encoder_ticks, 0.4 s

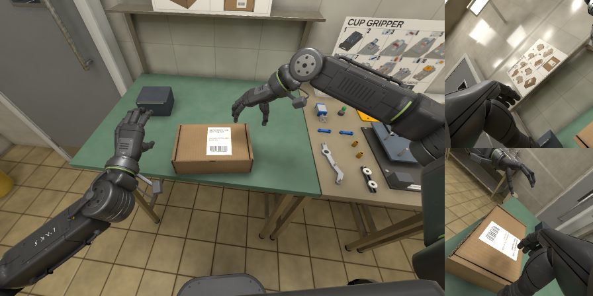R joints 81 47 -75 97 104 -63 -32, 528 -115 993, 2 5 -100, 24 97 5, 70, tips 13 -2 104, 18 80 106, 3 81 105, -10 81 102, -23 79 90. L joints 9 50 -35 141 -39 -51 75, 486 158 1020, 87 -13 -48, -47 7 -88, 71, tips 12 3 105, 18 -81 106, 3 -81 105, -10 -82 102, -23 -82 89. Torso joints 695. Base. Camera 130 -6 1360, 63 -5 -77, -7 -100 0
2966,2588,1191,3151,3230,1333,1688,70,13,-2,104,18,80,106,3,81,105,-10,81,102,-23,79,90,2151,2620,1651,3651,1606,1473,2898,71,12,3,105,18,-81,106,3,-81,105,-10,-82,102,-23,-82,89,695,0,0,2048

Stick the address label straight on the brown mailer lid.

2953,2790,1240,3282,3275,1350,1726,70,12,-2,104,18,80,105,3,81,105,-10,81,102,-23,81,89,2153,2620,1651,3651,1608,1471,2897,71,12,3,105,18,-81,106,3,-81,105,-10,-82,102,-23,-81,89,694,0,0,2048
